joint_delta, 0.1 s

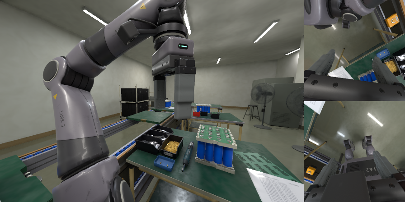R joints 160 -10 -127 53 -11 106 -130, 341 20 359, 0 0 -100, 0 -100 0, 94. L joints 24 147 25 101 -18 115 -150, 186 286 371, 0 0 -100, 0 100 0, 94. Torso joints 240. Camera 86 88 407, 30 95 -11, 95 -30 0

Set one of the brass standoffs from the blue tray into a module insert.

L500500500500500500500460
